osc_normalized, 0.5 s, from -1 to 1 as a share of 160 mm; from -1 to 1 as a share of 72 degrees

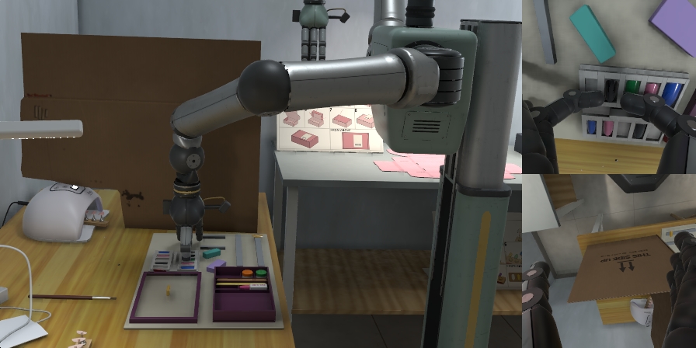R 279 -251 433, 0 0 -100, 0 100 0, 126, tips 0 -75 145, 23 74 147, 0 74 147, -23 74 147. L 564 151 17, 0 -5 -100, -7 100 -5, 15, tips 0 20 128, 23 -91 138, 0 -12 131, -23 -90 138. Base. Camera 385 1426 565, 1 -96 -27, -100 -2 3

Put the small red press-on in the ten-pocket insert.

[0.000, 0.000, 0.000, 0.000, 0.000, 0.000, -1.00, 0.000, 0.000, 0.000, 0.000, 0.000, 0.000, 0.000, 0.000, 0.000, 0.000, 0.000, 0.000, 0.001, 0.002, 0.097, 0.000, 0.000, 0.000, 0.78, 0.000, -0.025, 0.001, 0.000, -0.059, -0.045, 0.000, -0.015, 0.000, 0.000, -0.069, -0.048, 0.000, 0.000, 0.000]
